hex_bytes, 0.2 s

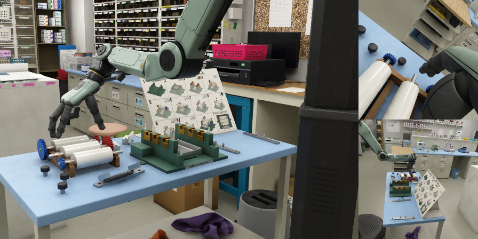R -316 310 1190, 0 100 0, -79 0 -62, 115, tips 18 -22 144, 28 131 147, 6 139 149, -14 48 79. Base. Camera 420, 0 22 98, 100 -2 0

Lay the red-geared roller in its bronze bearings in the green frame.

8008008008008008000008008008008008008008017C9801800800800800800800
